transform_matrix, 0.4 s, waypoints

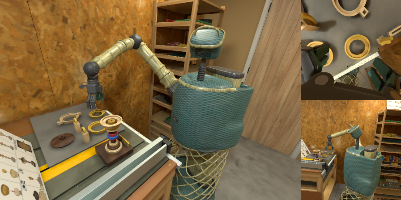R 689 -203 993, 0 0 -100, -44 -90 0, 112. Base. Camera 658 668 1401, -34 -84 -41, -93 36 4
matrix: 0.897 -0.441 0.004 0.689 -0.441 -0.897 0.002 -0.203 0.002 -0.004 -1.000 0.993; gripper: 0.112
base: 0.000 0.000 0.000

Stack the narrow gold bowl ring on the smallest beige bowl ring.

matrix: 0.854 -0.519 0.001 0.694 -0.519 -0.854 0.000 -0.230 0.001 -0.001 -1.000 0.948
base: 0.000 0.000 0.001
